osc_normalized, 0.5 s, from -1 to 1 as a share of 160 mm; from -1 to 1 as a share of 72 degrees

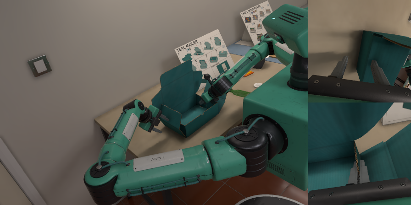R 578 -124 813, 68 1 -73, 1 -100 0, 2. L 548 188 860, 1 -62 -79, 0 -79 62, 56. Base. Camera -179 680 1543, 71 -46 -53, -62 -77 -17

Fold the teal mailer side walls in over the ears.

[0.000, 0.000, 0.000, 0.000, 0.000, 0.000, 0.99, 0.004, -0.317, 0.039, 0.008, 0.005, 0.003, -0.03, 0.000, 0.000, 0.000]
